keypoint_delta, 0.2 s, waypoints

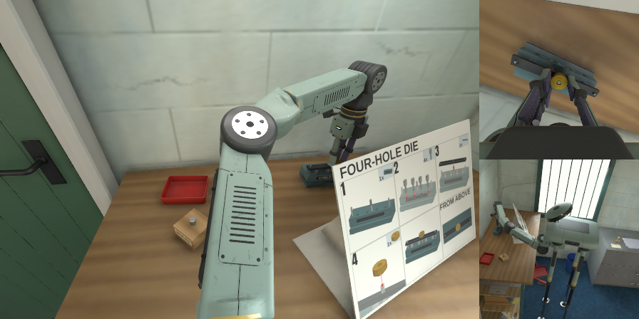R 303 381 526, 0 100 0, -85 0 -52, 28. Base. Camera 1352, 0 59 81, 100 0 0

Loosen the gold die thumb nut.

R500500500470500492530500508
